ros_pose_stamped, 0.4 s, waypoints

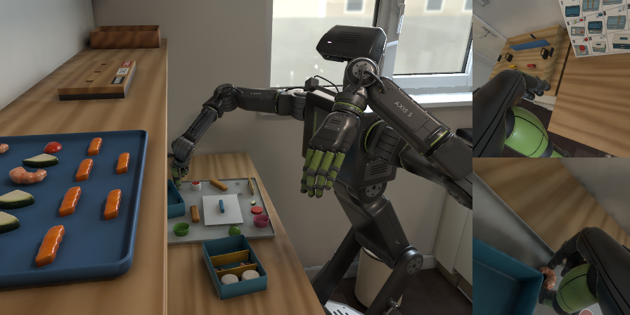R 471 -438 19, 0 0 -100, -11 -99 0, 14, tips 15 26 124, 15 67 125, 7 43 73, -10 41 64, -21 39 58. L 376 334 375, -1 1 -100, -90 -43 0, 96, tips 15 12 123, 21 -106 124, 4 -106 125, -13 -107 122, -28 -104 102. Base. Camera 848 926 740, -39 -83 -40, -91 42 0
right_pose: {position: {x: 0.4707, y: -0.4380, z: 0.0192}, orientation: {x: 0.999, y: -0.053, z: 0.002, w: 0.001}}
right_gripper: {position: 0.0140}
right_thumb: {thumb_x: 0.0150, thumb_y: 0.0263, thumb_z: 0.1241}
right_index: {index_x: 0.0148, index_y: 0.0672, index_z: 0.1254}
right_middle: {middle_x: 0.0065, middle_y: 0.0435, middle_z: 0.0727}
right_ring: {ring_x: -0.0097, ring_y: 0.0407, ring_z: 0.0645}
right_little: {little_x: -0.0211, little_y: 0.0393, little_z: 0.0584}
left_pose: {position: {x: 0.3765, y: 0.3335, z: 0.3747}, orientation: {x: -0.845, y: 0.535, z: 0.004, w: 0.001}}
left_gripper: {position: 0.0960}
left_thumb: {thumb_x: 0.0150, thumb_y: 0.0120, thumb_z: 0.1231}
left_index: {index_x: 0.0211, index_y: -0.1057, index_z: 0.1242}
left_middle: {middle_x: 0.0040, middle_y: -0.1062, middle_z: 0.1253}
left_ring: {ring_x: -0.0126, ring_y: -0.1069, ring_z: 0.1215}
left_little: {little_x: -0.0281, little_y: -0.1044, little_z: 0.1022}
base: {forward: 0.0000, left: 0.0000, turn_left: 0.000}

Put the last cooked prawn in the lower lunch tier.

right_pose: {position: {x: 0.4705, y: -0.4372, z: 0.0630}, orientation: {x: 0.999, y: -0.053, z: 0.002, w: 0.001}}
right_gripper: {position: 0.0000}
right_thumb: {thumb_x: 0.0160, thumb_y: 0.0295, thumb_z: 0.1241}
right_index: {index_x: 0.0150, index_y: 0.0639, index_z: 0.1247}
right_middle: {middle_x: 0.0065, middle_y: 0.0435, middle_z: 0.0697}
right_ring: {ring_x: -0.0097, ring_y: 0.0407, ring_z: 0.0615}
right_little: {little_x: -0.0205, little_y: 0.0393, little_z: 0.0561}
left_pose: {position: {x: 0.3765, y: 0.3334, z: 0.3747}, orientation: {x: -0.845, y: 0.535, z: 0.005, w: 0.001}}
